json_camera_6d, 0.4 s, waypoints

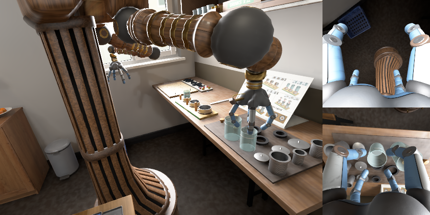R 406 80 787, 11 91 39, 41 -40 82, 84, tips 0 -52 178, 52 0 179, 0 52 179, -52 0 179. L -400 -258 1631, 11 91 40, 80 -32 50, 195, tips 0 110 179, 110 0 179, 0 -110 179, -110 0 179. Base. Camera 570, -12 -91 -39
{"right": {"position": [0.406, 0.080, 0.787], "rotation": [-0.907, -0.066, 0.416, 0.405, -0.403, 0.821], "gripper": 0.084, "thumb": [0.000, -0.052, 0.178], "index": [0.052, 0.000, 0.179], "middle": [0.000, 0.052, 0.179], "ring": [-0.052, 0.000, 0.179]}, "left": {"position": [-0.400, -0.258, 1.631], "rotation": [-0.586, -0.260, 0.767, 0.802, -0.320, 0.504], "gripper": 0.195, "thumb": [0.000, 0.110, 0.179], "index": [0.110, 0.000, 0.179], "middle": [0.000, -0.110, 0.179], "ring": [-0.110, 0.000, 0.179]}, "base": [0.000, 0.000, 0.000]}

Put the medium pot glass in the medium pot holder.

{"right": {"position": [0.410, 0.112, 0.804], "rotation": [-0.906, -0.061, 0.419, 0.406, -0.406, 0.819], "gripper": 0.084, "thumb": [0.000, -0.051, 0.178], "index": [0.050, 0.000, 0.179], "middle": [0.000, 0.051, 0.179], "ring": [-0.050, 0.000, 0.179]}, "left": {"position": [-0.400, -0.258, 1.631], "rotation": [-0.586, -0.259, 0.768, 0.802, -0.320, 0.504], "gripper": 0.195, "thumb": [0.000, 0.110, 0.179], "index": [0.110, 0.000, 0.179], "middle": [0.000, -0.110, 0.179], "ring": [-0.110, 0.000, 0.179]}, "base": [0.000, 0.000, 0.000]}
